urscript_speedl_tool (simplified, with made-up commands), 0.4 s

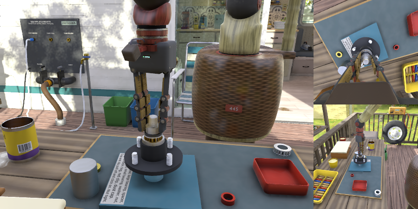R -9 229 528, 0 100 0, 90 0 -43, 31. Camera 400, 0 34 94, 100 1 0

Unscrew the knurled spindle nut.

speedl(in_tool([-0.001, -0.001, -0.009, 0.00, 0.01, -0.30]), a=5)
rq_move(212)
